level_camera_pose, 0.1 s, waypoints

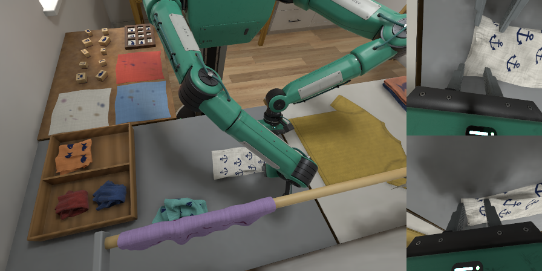R 285 702 284, -5 91 41, -100 -2 -7, 37. L 288 702 384, 3 91 -42, -99 -3 -13, 37. Base. Camera 719, 2 85 52, 100 -3 0
R571676321495591541400498493037 L572676346503591458401497487037 B500500500

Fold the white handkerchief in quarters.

R571677321494591541400497493038 L572676346502591458401497487037
